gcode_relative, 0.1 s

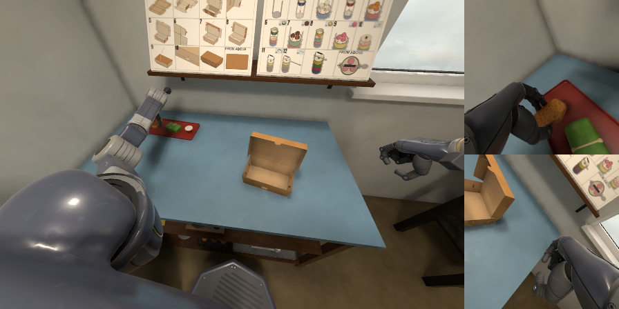R 551 -251 212, 5 -7 -100, 79 61 0, 10, tips 17 29 106, 18 65 108, 6 43 74, -10 40 66, -21 39 59. L 527 718 65, 15 11 -98, 11 -99 -9, 36, tips 15 -18 124, 24 -71 125, 6 -67 125, -10 -42 56, -22 -41 51. Base. Head 27 48. Camera 104 37 573, 60 30 -74, 45 -89 0

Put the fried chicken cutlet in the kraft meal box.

T1 G91 G1 X0.0 Y0.0 Z0.0 A0.0 B0.0 C0.0 S9.6
T2 G91 G1 X-3.2 Y-14.5 Z5.0 A1.0 B0.2 C-4.0 S20.4
T2 M100 (thumb) 0.5 -1.0 -0.5
T2 M100 (middle) 0.2 1.1 -0.9
